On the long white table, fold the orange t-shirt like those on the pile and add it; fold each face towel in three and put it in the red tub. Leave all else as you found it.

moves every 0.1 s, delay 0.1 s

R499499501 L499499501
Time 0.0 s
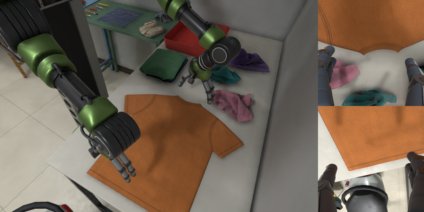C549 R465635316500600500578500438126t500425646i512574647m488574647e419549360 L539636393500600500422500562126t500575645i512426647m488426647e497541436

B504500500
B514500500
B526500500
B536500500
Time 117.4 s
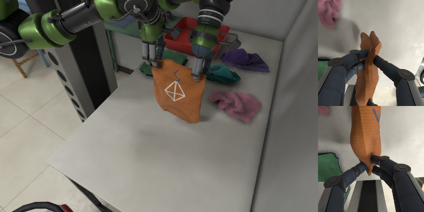C549 R499587377506600497454500411004t500485646i512506647m488506648e405558368 L530587361503600498454500411004t500510645i512490647m488488646e490558445

hold
hold
hold
hold
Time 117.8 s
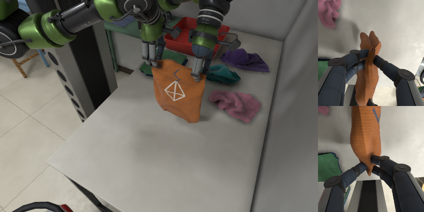C549 R498587377506600497454500411004t500485646i512506647m488506648e405558368 L530587361503600498454500411004t500510645i512490647m488488646e490558445

hold
hold
hold
hold
hold
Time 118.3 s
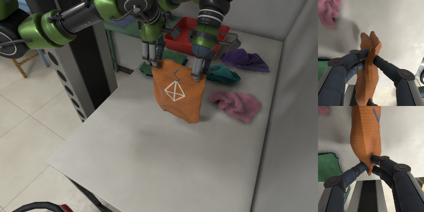C549 R498587377506600497454500411004t500485646i512506647m488506648e405558368 L530587361503600498454500411004t500510645i512490647m488488646e490558445

B494505500
B485513500
B473523499
B464531499
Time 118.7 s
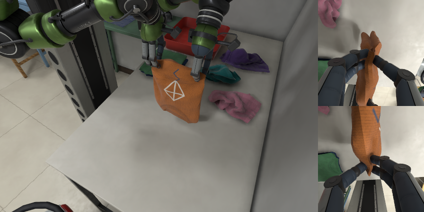C549 R498587379506600498454501411004t500485646i512506647m488506648e404558371 L530587363503600499454500411004t500510645i512490647m488488646e489558448

B457538499
B452541500
B451542499
B452541499
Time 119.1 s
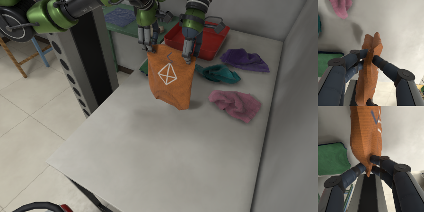C549 R493587402506600497454500411004t500485646i512506647m488506648e400558393 L525586386503600498454500411004t500510645i512490647m488488646e485558470

B457538499
B463532500
B473524500
B483514500
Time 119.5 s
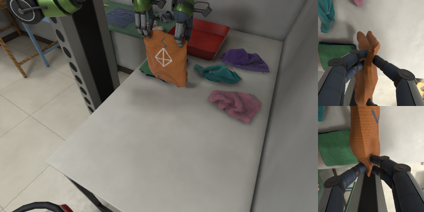C549 R489587426506600497454500411004t500485646i512506647m488506648e396558416 L521586409503600498453499412004t500510645i512490647m488488646e481558493

hold
hold
hold
hold
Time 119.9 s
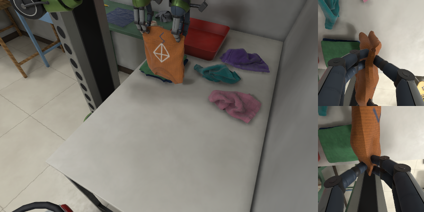C549 R488587432506600497454500411004t500485646i512506647m488506648e394558422 L519586415503600498453499411004t500510645i512490647m488488646e480558498

hold
hold
hold
hold
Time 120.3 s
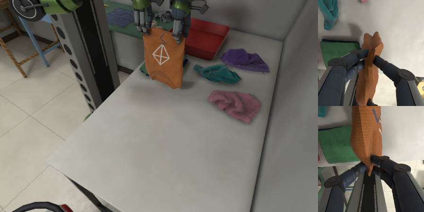C549 R488587430506600497454500411004t500485646i512506647m488506648e394558422 L520587414503600498453500411004t500510645i512490647m488488646e480558498

hold
hold
hold
hold
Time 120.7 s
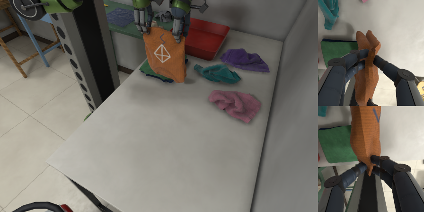C549 R488587431506600497454500411004t500485646i512506647m488506648e395558422 L520587414503600498453500411004t500510645i512490647m488488646e480558498

L498499502
hold
hold
hold
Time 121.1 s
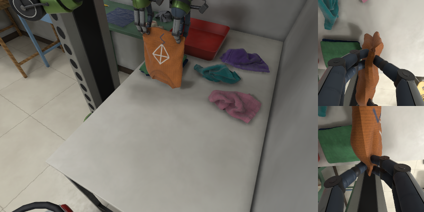C549 R488587431506600497454500411004t500485646i512506647m488506648e395558422 L520587414503600498453500412004t500510645i512490647m488488646e479558498

hold
hold
hold
hold
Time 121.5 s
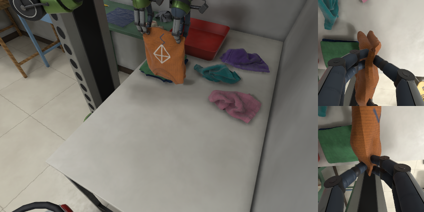C549 R488587430506600497454500411004t500485646i512506647m488506648e395558422 L520587414503600498453500412004t500510645i512490647m488488646e480558498

hold
hold
hold
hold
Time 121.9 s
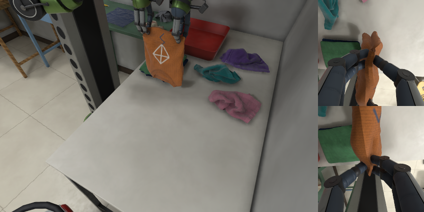C549 R488587431506600497454500411004t500485646i512506647m488506648e395558422 L520587414503600498453500412004t500510645i512490647m488488646e479558498

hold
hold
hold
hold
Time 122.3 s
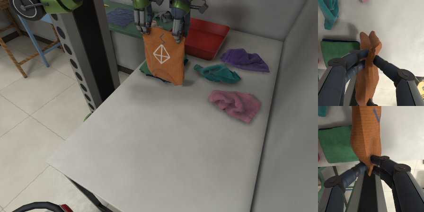C549 R488587431506600497454500411004t500485646i512506647m488506648e395558422 L520587414503600498453500412004t500510645i512490647m488488646e480558498

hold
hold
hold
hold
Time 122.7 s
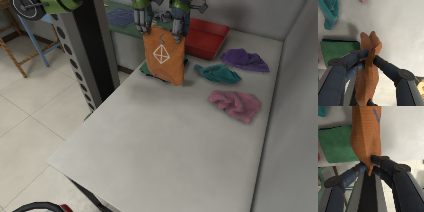C549 R488587431506600497454500411004t500485646i512506647m488506648e395558422 L520587414503600498453500412004t500510645i512490647m488488646e480558498

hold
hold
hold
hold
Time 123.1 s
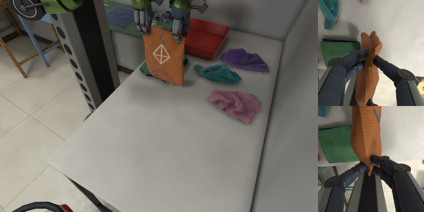C549 R488587431506600497454500411004t500485646i512506647m488506648e395558422 L520587414503600498453500412004t500510645i512490647m488488646e480558498

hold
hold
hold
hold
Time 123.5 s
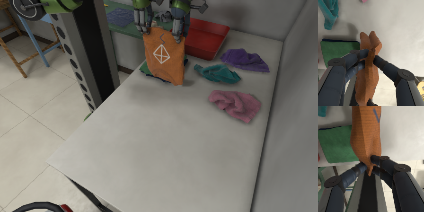C549 R488587431506600497454500411004t500485646i512506647m488506648e395558422 L520587414503600498453500412004t500510645i512490647m488488646e480558498

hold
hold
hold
R496500504 L497499504
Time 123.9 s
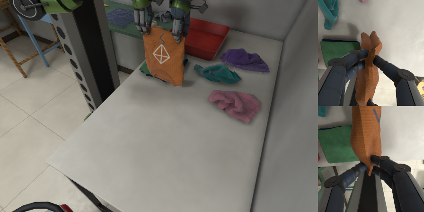C549 R488587431506600497454500411004t500485646i512506647m488506648e395558422 L520587414503600498453500412004t500510645i512490647m488488646e480558498

R493500507 L493499507
R490499511 L490499511
R487499514499500500500 L487499514499500500500
R486500517499500501500 L486500517
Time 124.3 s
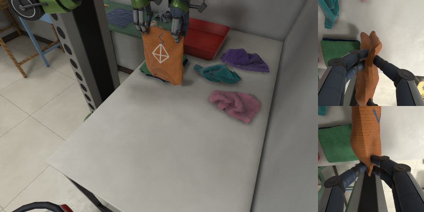C549 R487587432506600497454500411004t500485646i512506647m488506648e393558422 L518587416503600498453500412004t500510645i512490647m488488646e478558500

R485500520498500501500 L485500519498500501500
R486500522498500501500 L486501522498500502500
R486500524497500502500 L487501524497500502500
R489501524496500502500 L489501524496500502500
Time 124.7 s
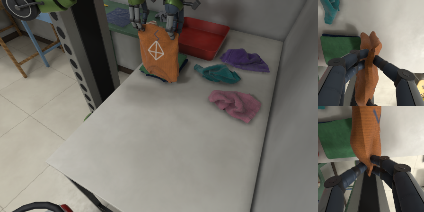C549 R482587438505600495454498411004t500485646i512506647m488506648e389557420 L514587421502600497453498412004t500510645i512490647m488488646e474558506

R492502525495500502500 L491502525496500502500
R494506525494500503500 L493506525494500503500
R496510526493501504500 L496510525493500504500
R500515525492501505500 L500515525492500505500
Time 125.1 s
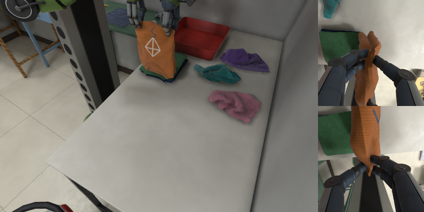C549 R479588445503599490454492412004t500485646i512506647m488506648e389557418 L511588429500600492454493412004t500510645i512490647m488488646e468558514

R504517524491501505500 L504517524491500505500
R507519523491500505500 L507519523491500505500
R509519522491500505500 L509519522491500504500
R510519521491500505500 L510519521492500504500
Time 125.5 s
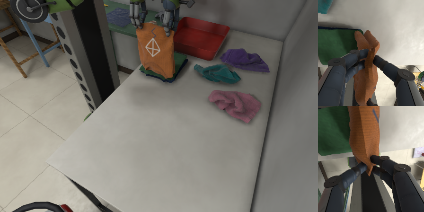C549 R480593453497598480454481413004t500485645i512506647m488506648e396558418 L511593436494598482454481413004t500510645i512490647m488488646e460557519

R510518521492500504500 L510519521492500504500
R509519520494500503500 L510519521493500504500
R509519520 L509520521493500503500
R509519519 L509519520494500503500
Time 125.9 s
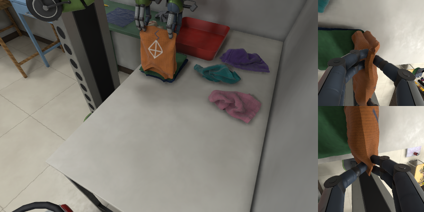C549 R483599460492595471455471416004t500486645i512507647m488506648e405558422 L515599443489596473455471415004t500510645i512490647m488488646e455556518

R509518519 L509519519495500503500
R508518518 L508518517495500502500
R507516516 L508517516496500502500
R506515514 L506515514497500501500
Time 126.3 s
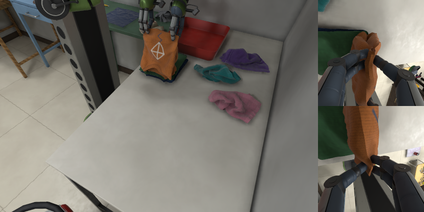C549 R486605466491595470455469416004t500486645i512507648m488506648e410558424 L518606449486593467457464417004t500510645i512490647m488488646e454556515

R505513512 L506512512498500501500
R504510510 L504510510498500501500
R503508507 L503508508
R502505505 L501505505
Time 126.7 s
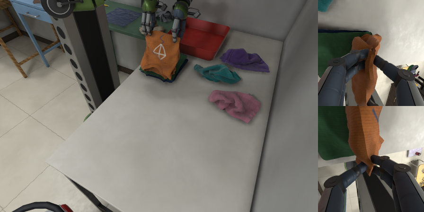C549 R489610470491595470455469416004t500486645i512507648m488506648e412558426 L520610453485592463457461419004t500510645i512490647m488488646e454556513

hold
R499500501
L499500500
hold
hold
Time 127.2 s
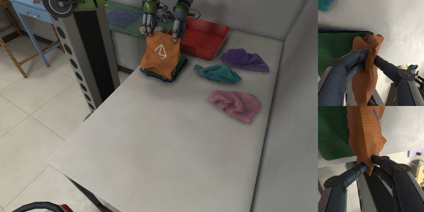C549 R489611471492595470455470416004t500486645i512507648m488506648e413558427 L521612455484592463457460419004t500510645i512490647m488488646e455556513

hold
hold
hold
hold
hold
hold
hold
hold
hold
L499499500499500500500
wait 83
R500502501 L500501503500501501500
R501504504 L501504505
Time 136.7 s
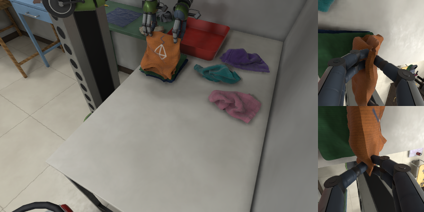C549 R489611471492595470455470416004t500486645i512507648m488506648e413558427 L521612455484591462457459419004t500510645i512490647m488488646e455556513

R503506507501501501500 L503506508
R504508510502501501500 L504509510500500502500
R505511512503501501500 L506511513500500502500
R506514514503500501500 L507513515500500502500
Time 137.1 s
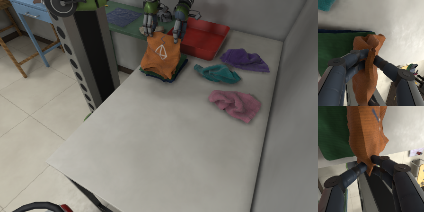C549 R490613473491595471455470416004t500486645i512507648m488506648e415557428 L522613457483591462457459420004t500510645i512490647m488488646e456557512

R507516515504500500500 L507515516500501502500
R507516516504500500500 L507516516
R506518515504500499500 L507517515
R506518514505500498500 L506518515
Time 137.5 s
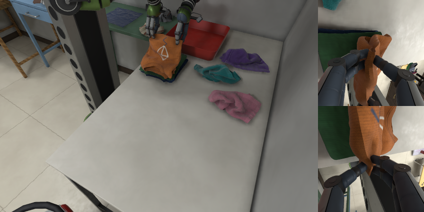C549 R493618478490596474455473415004t500486645i512507647m488506648e418557430 L524618462480590462458457420004t500510645i512490647m488488646e459557510

R506519513506500497500 L506519514
R505519513507500497500 L506519514501500500500
R505519512507500496500 L506520513502500499500
R505520512507500496500 L505521513
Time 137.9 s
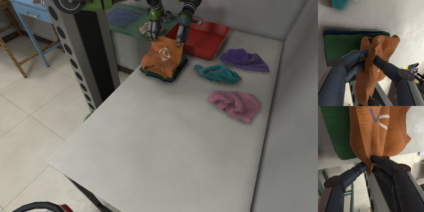C549 R495625483492598480454479414004t500486645i512507647m488506648e420556431 L527624466480590462458457420004t500510645i512490647m488488646e463558508

R505521511506500496500 L505521512503500498500
R505521511505500497500 L505521511
R504521510 L504520510503500498500
R504520510502500499500 L504520509504500498500
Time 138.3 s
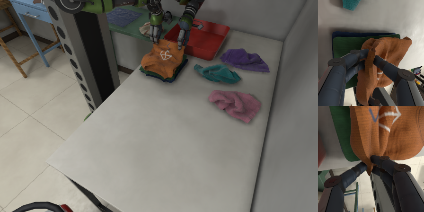C549 R497631486496599487454486412004t500486645i512507647m488506648e421556432 L529631471481592464457460419004t500510645i512490647m488488646e466558508

R503519508502500499500 L503518508504500498500
R502516507 L502516507504500498500
R502513505 L501513505504500498500
R501510504 L500510503
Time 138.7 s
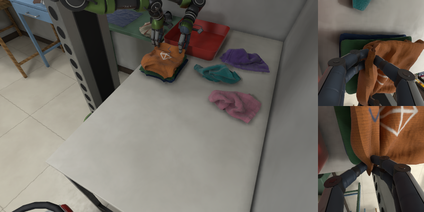C549 R499638490496599489454489412004t500486645i512506647m488506648e424555434 L531638473483593468457464417004t500510645i512490647m488488646e468558508

R500507502 L500506502
L499503501501500499500
hold
hold
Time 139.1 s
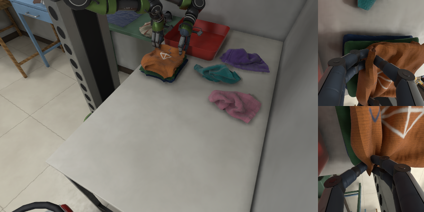C549 R499641491497599489454489412004t500486645i512506647m488506648e425555436 L531641475484594470456467417004t500510645i512490647m488488646e469558508

hold
hold
hold
L498499499
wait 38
R499500501502500499500 L499499501501500499500
R500500503503500499500 L500499502503500498500
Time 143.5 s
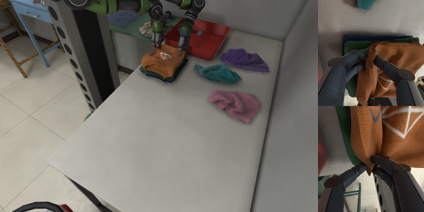C549 R500641491497599489453489412004t500486645i512506647m488506648e425555436 L531641474485594471456467416004t500510645i512490647m488488646e469558508

R501500504505500498500 L501500504506500497500
R502500505506500497500 L502500505507500496500
R502500505507499497500 L503500505507500496500
R502500505507499498500 L502500504506500496500
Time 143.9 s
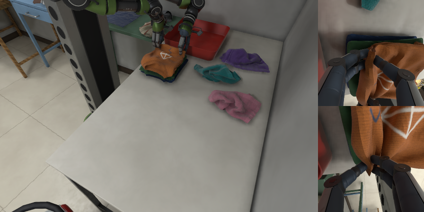C549 R500641492498600494453494412004t500485645i512506647m488506648e425555435 L532641476487596476455472415004t500510645i512490647m488488646e467558508

L501499503
hold
hold
L499499500501500500500
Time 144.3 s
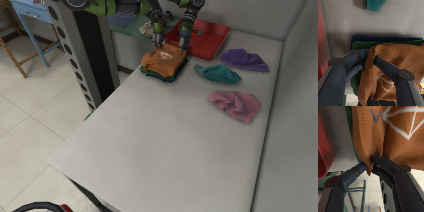C549 R501641493500600500454500411004t500485646i512506647m488506648e425555434 L532641477490598481454478414004t500510645i512490647m488488646e466558508

hold
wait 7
Rt500517493i500487494m500486493 Lt500485493i500513494m500511496
Rt500508496i500497497m500496496 Lt500495497i500505497m500504498
R498499500t500497499i500510499m500510499 L498500499501500499500t500508500i500493499m500494500
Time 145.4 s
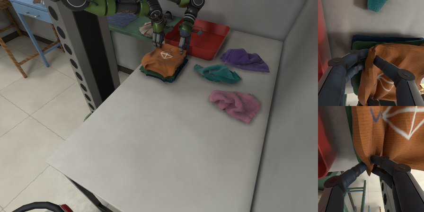C549 R501641493500600500454500411004t500485646i512506647m488506648e425555434 L532641477490598481454479413004t500510645i512490647m488488646e466558508

Rt500491500i500516499m500516499 Lt500514500i500488499m500489500
R498499500500501499500t500489501i500517500m500517500 Lt500515500i500487500m500489500
Ri500512500 L498499499501499499500
Rt500497500i500505500m500505500 L498499499502499499500t500504500i500496500m500497500
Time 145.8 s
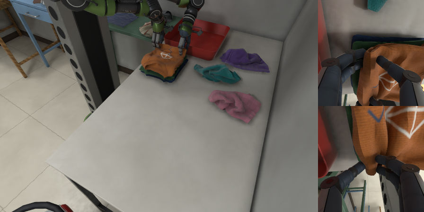C549 R501641493500600500454500411023t500479645i512519646m488519646e424555434 L532641477491598482454480413024t500521645i512481646m488480646e466558508

Li500499500
Ri500499500m500499500 Lt500498500i500502500m500501500
R498499499 L499499500501500499500t500495499i500505499m500504499
Lt500491497i500507498m500507498
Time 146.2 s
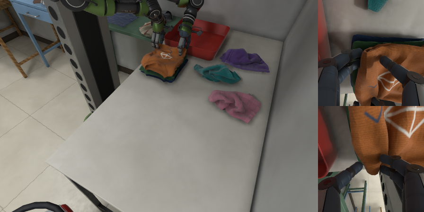C549 R501641493501600500453500412031t500476645i512524646m488524646e424555434 L532641477492598484455482413031t500525645i512477646m488477646e465558508

Lt500493498m500506499
Lt500496500i500503500
Lt500501501m500501501
R499500500 Li500499501m500499501
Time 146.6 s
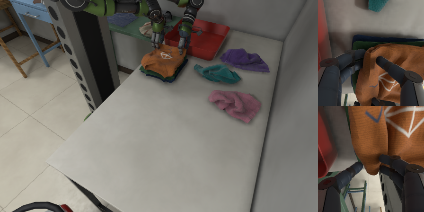C549 R501641493500600500453500412030t500476645i512523646m488523646e424555434 L532641477492598485455483413017t500517643i512483645m488483645e464558508

Li500500501m500500501
R499497501 L499497500t500502501i500499501m500499501
R500493502 L499493501501500500500
R500487502 L499487502
R500483502500500501500 L500482502502501500500
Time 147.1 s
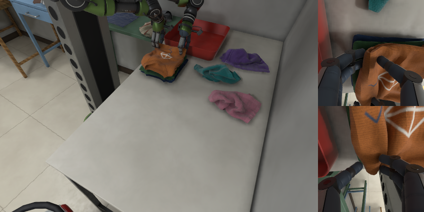C549 R501640494500600500453500412030t500476645i512523646m488523646e424555434 L532640477492599485455483412021t500520645i512482646m488482647e464558508

R500479502501500500500 L500478501502501499500t500504501i500495500m500496500
R500477501 L500477500
R499480500502500499500 L499480500501500499500m500496500
hold
